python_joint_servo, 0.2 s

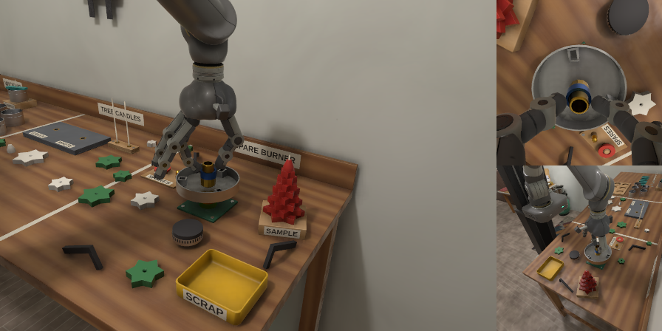R joints 19 25 9 104 -20 60 -170, 579 -108 914, 0 0 -100, -83 56 0, 30, tips 0 -28 175, 30 105 171, 0 25 178, -30 104 171. Torso joints 685. Camera 65 -576 1239, 74 52 -43, 59 -80 5
arm.servo_j([0.333, 0.429, 0.153, 1.823, -0.357, 1.044, -2.974])
arm.gripper.move(0.030)
arm.move_thumb(0.000, -0.028, 0.175)
arm.move_index(0.030, 0.105, 0.171)
arm.move_middle(0.000, 0.025, 0.178)
arm.move_ring(-0.030, 0.104, 0.171)
torso.move(0.685)

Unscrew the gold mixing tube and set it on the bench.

arm.servo_j([0.305, 0.430, 0.121, 1.822, -0.339, 1.041, -2.823])
arm.gripper.move(0.032)
arm.move_index(0.030, 0.122, 0.160)
arm.move_middle(0.000, 0.026, 0.178)
arm.move_ring(-0.030, 0.121, 0.160)
